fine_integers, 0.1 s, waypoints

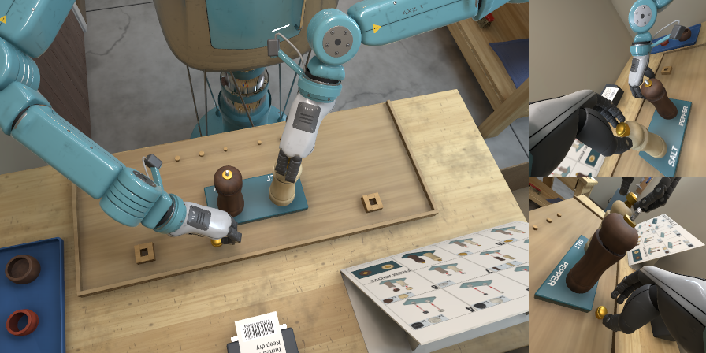R 513 -174 72, 0 0 -100, 37 93 0, 31, tips 15 24 125, 23 70 125, 6 70 125. L 449 -13 203, -1 1 -100, -87 49 1, 29, tips 15 -25 125, 24 -69 126, 6 -69 125. Base. Camera 734 -155 819, -39 13 -91, 24 97 4
51270,-17371,7205,5923,30826,38,3087,1515,2388,12463,2340,6984,12507,637,6967,12489,44914,-1333,20259,15832,-27055,-160,2868,1484,-2513,12477,2412,-6878,12582,615,-6883,12516,0,0,0

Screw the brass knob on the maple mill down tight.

51196,-17443,7246,6003,30823,-25,3124,1519,2393,12520,2348,6899,12460,635,6906,12518,44926,-1433,20269,21886,-22477,-90,2865,1473,-2525,12477,2411,-6948,12581,617,-6876,12519,12,31,4
